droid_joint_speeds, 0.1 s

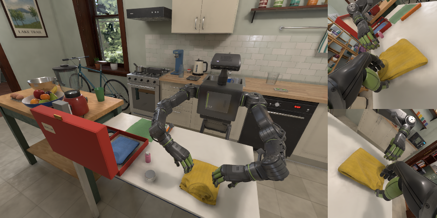R joints 82 18 -71 43 116 -75 -67, 619 -59 892, 1 19 -98, 6 98 19, 42, tips 15 19 125, 21 75 125, 4 76 125, -12 76 121, -28 78 109. L joints 77 19 -49 38 98 -88 -72, 621 131 887, 0 -17 -99, -5 98 -17, 42, tips 15 -18 124, 21 -75 125, 4 -76 125, -12 -76 122, -28 -77 109. Torso joints 320. Base. Camera 1129 85 1469, -80 -40 -45, -45 89 1

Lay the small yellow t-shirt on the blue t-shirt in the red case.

[-0.17, 0.00, 0.01, 0.13, -0.07, 0.21, 0.02, 0.52, 0.000, 0.000, 0.000, 0.000, 0.000, 0.000, 0.000, 0.000, 0.000, 0.000, 0.000, 0.000, 0.000, 0.000, 0.000, -0.25, 0.07, 0.04, 0.28, -0.03, 0.21, 0.10, 0.53, 0.000, 0.000, 0.000, 0.000, 0.000, 0.000, 0.000, 0.000, 0.000, 0.000, 0.000, 0.000, 0.000, 0.000, 0.000, 0.000, 0.000, 0.000, 0.00]
